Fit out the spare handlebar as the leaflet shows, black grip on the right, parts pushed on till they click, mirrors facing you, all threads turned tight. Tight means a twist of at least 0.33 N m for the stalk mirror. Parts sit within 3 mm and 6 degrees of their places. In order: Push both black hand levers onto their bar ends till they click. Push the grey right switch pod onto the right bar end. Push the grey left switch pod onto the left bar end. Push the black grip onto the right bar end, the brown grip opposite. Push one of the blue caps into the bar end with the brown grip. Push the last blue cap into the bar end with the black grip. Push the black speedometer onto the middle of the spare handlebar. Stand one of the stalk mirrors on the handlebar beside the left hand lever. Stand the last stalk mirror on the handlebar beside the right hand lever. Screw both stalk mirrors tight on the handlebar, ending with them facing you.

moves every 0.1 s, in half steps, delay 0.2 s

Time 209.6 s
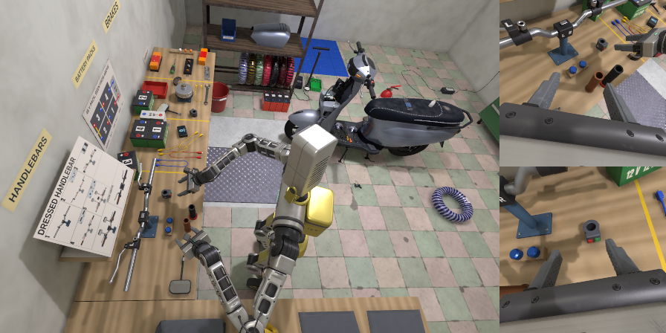C556 R441809409426567492489500599070e534767462 L461777336446562557572500569070e531759247

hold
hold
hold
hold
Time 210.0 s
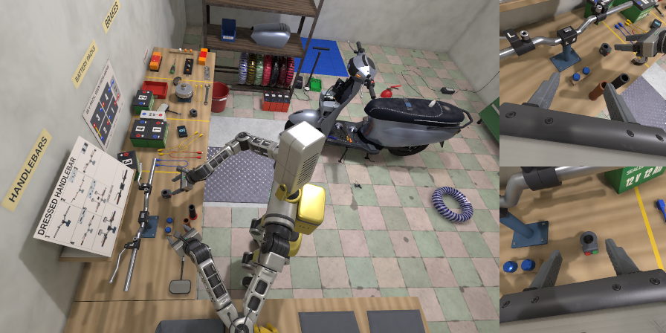C556 R437809410426567492489500599070e530767463 L457777337446561557572500569070e527759248

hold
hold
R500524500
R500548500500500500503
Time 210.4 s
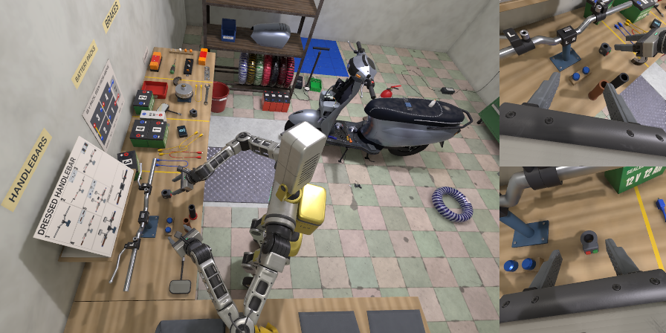C556 R437809410426567492489500599070e530767463 L457777337446562557572500569070e527759248

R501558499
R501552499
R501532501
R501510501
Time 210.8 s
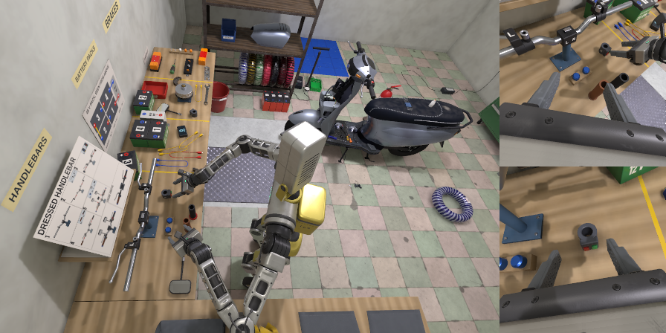C556 R437821409426567492489500599073e531773461 L457777337446562557572500569070e527759248

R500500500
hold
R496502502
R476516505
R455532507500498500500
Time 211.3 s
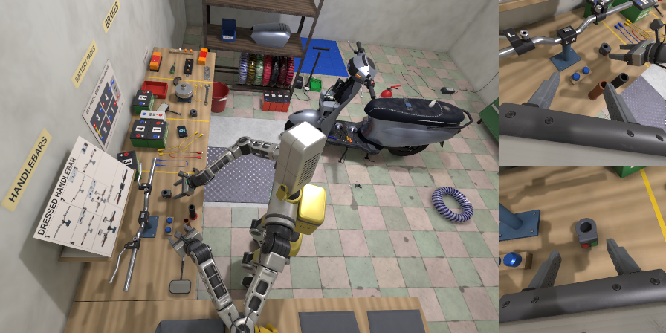C556 R437822410426567492489500599073e531773461 L457777337446562557572500569070e527759248

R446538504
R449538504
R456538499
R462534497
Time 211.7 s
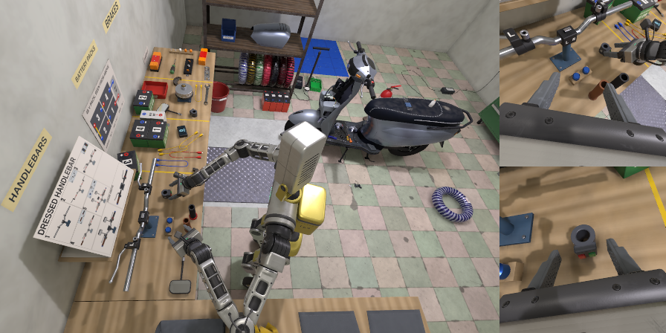C556 R427829411426567492489500599073e527775452 L457777337446562557572500569070e527759248

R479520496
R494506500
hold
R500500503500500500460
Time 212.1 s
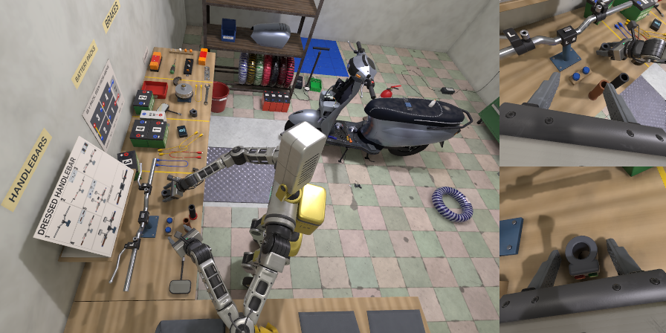C556 R421834410426567491488500599073e524775445 L457777337446562557572500569070e527759248

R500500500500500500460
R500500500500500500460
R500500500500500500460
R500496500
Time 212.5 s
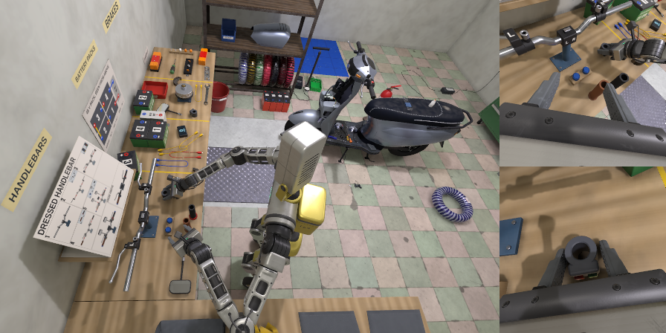C556 R421834410426567491488500599041e524775445 L457777337446562557572500569070e527759248

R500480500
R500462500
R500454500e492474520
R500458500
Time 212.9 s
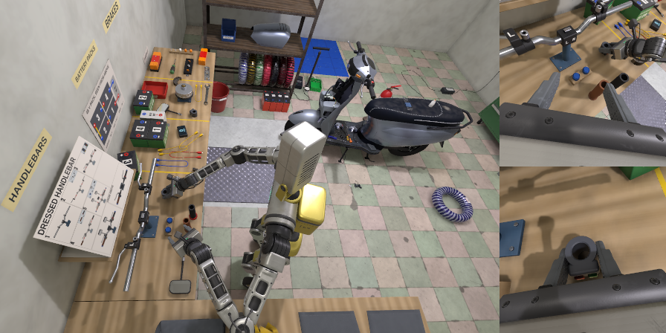C556 R421830411426567492488500599041e524774447 L457777337446562557572500569070e527759248

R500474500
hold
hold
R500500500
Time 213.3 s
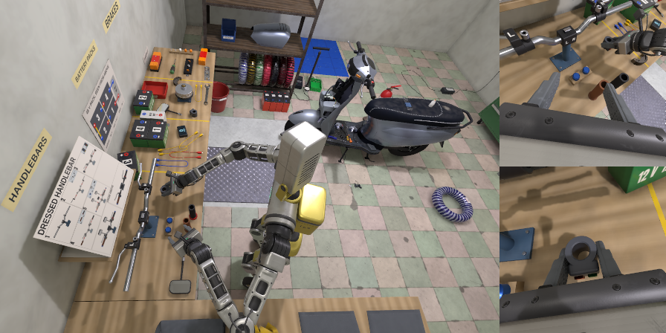C556 R421824410426567491488500599041e523770449 L457777337446562557572500569070e527759248

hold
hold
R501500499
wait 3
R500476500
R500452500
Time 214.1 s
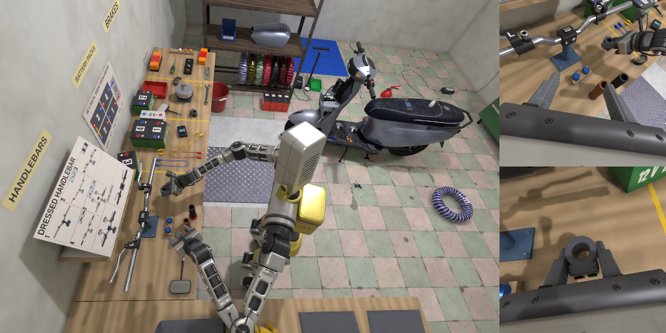C556 R421824410426567491488500599041e523770449 L457777337446562557572500569070e527759248

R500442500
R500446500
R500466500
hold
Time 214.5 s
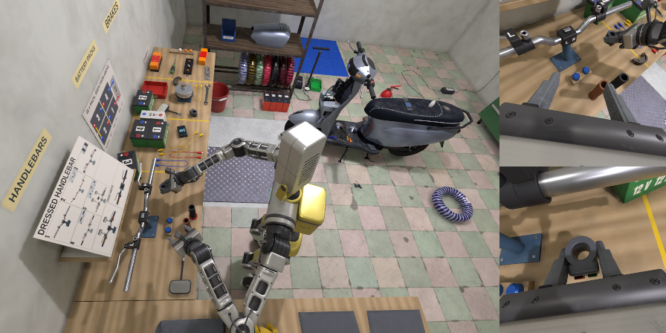C556 R421813410426567491488500599041e523766453 L457777337446562557572500569070e527759248

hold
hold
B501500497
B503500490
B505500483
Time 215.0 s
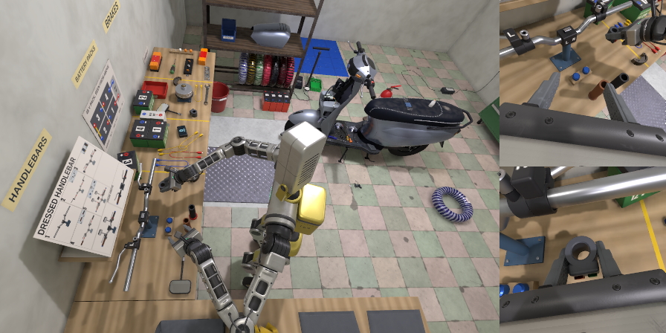C556 R421812411426567492489500599041e523765453 L457777338446562557573500569070e526759248

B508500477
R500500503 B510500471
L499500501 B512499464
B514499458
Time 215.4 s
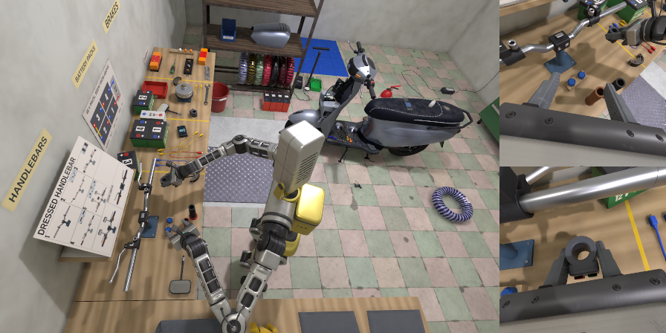C556 R422812423426567497495500600041e526765458 L452777347450562561577500564070e515759253

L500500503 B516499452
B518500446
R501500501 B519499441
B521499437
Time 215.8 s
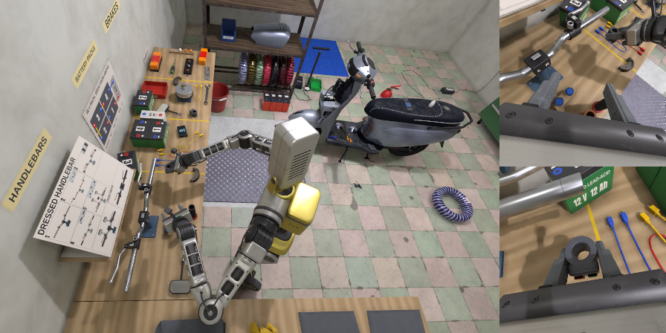C556 R426812448426567508510500599041e534765468 L444777369459562567586500552070e493759267

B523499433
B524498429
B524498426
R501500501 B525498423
